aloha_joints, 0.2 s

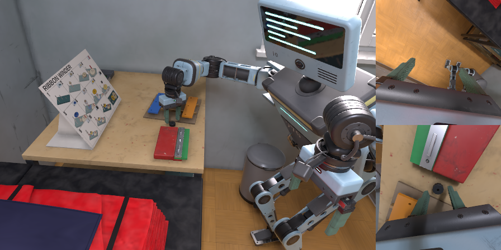R joints 122 53 -77 95 88 -99 -64, 561 -316 39, 0 1 -100, 96 28 1, 46. L joints 20 123 38 99 125 -101 28, 443 402 256, 0 0 -100, 0 -100 0, 110. Torso joints 252. Base. Camera 819 681 698, -26 -79 -56, -96 29 4
[0.351, 2.147, 0.657, 1.732, 2.176, -1.754, 0.491, 1.00, 2.121, 0.917, -1.339, 1.660, 1.536, -1.733, -1.121, 0.42, 0.252, 0.000, 0.000, 0.000]

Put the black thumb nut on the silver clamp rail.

[0.351, 2.147, 0.657, 1.733, 2.175, -1.754, 0.491, 1.00, 2.109, 0.924, -1.377, 1.666, 1.526, -1.685, -1.121, 0.42, 0.252, 0.000, 0.000, 0.000]
